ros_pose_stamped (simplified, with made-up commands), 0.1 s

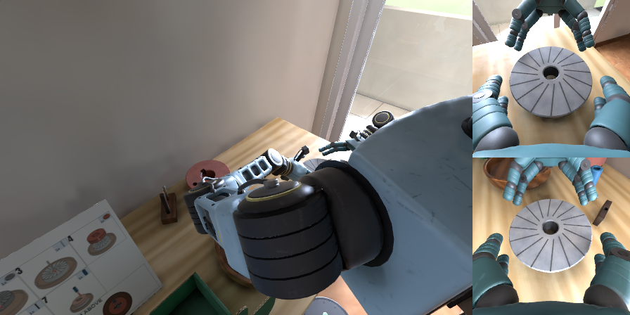R 446 -242 80, 0 78 -63, 100 0 0, 112, tips 19 -77 124, 19 77 124, -19 77 124, -19 -77 125. L 444 -137 81, 0 -83 -56, -100 0 0, 112, tips 19 77 124, 19 -77 124, -19 -77 124, -19 77 124. Base. Camera -36 327 737, 69 -25 -68, -37 -93 -3
right_pose: {position: {x: 0.4458, y: -0.2418, z: 0.0803}, orientation: {x: -0.636, y: -0.639, z: -0.305, w: 0.307}}
right_gripper: {position: 0.1117}
right_thumb: {thumb_x: 0.0186, thumb_y: -0.0766, thumb_z: 0.1242}
right_index: {index_x: 0.0186, index_y: 0.0775, index_z: 0.1242}
right_middle: {middle_x: -0.0186, middle_y: 0.0775, middle_z: 0.1242}
right_ring: {ring_x: -0.0186, ring_y: -0.0769, ring_z: 0.1246}
left_pose: {position: {x: 0.4438, y: -0.1375, z: 0.0808}, orientation: {x: 0.624, y: -0.625, z: 0.331, w: 0.333}}
left_gripper: {position: 0.1117}
left_thumb: {thumb_x: 0.0186, thumb_y: 0.0772, thumb_z: 0.1240}
left_index: {index_x: 0.0186, index_y: -0.0775, index_z: 0.1244}
left_middle: {middle_x: -0.0186, middle_y: -0.0775, middle_z: 0.1244}
left_ring: {ring_x: -0.0186, ring_y: 0.0775, ring_z: 0.1244}
base: {forward: 0.0000, left: 0.0000, turn_left: 0.000}

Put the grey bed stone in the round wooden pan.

right_pose: {position: {x: 0.4452, y: -0.2336, z: 0.0560}, orientation: {x: -0.637, y: -0.639, z: -0.304, w: 0.305}}
right_thumb: {thumb_x: 0.0186, thumb_y: -0.0768, thumb_z: 0.1241}
right_index: {index_x: 0.0186, index_y: 0.0773, index_z: 0.1238}
right_middle: {middle_x: -0.0186, middle_y: 0.0773, middle_z: 0.1238}
right_ring: {ring_x: -0.0186, ring_y: -0.0772, ring_z: 0.1243}
left_pose: {position: {x: 0.4431, y: -0.1447, z: 0.0564}, orientation: {x: 0.626, y: -0.624, z: 0.328, w: 0.334}}
left_thumb: {thumb_x: 0.0186, thumb_y: 0.0779, thumb_z: 0.1246}
left_index: {index_x: 0.0186, index_y: -0.0778, index_z: 0.1242}
left_middle: {middle_x: -0.0186, middle_y: -0.0778, middle_z: 0.1242}
left_ring: {ring_x: -0.0186, ring_y: 0.0778, ring_z: 0.1242}
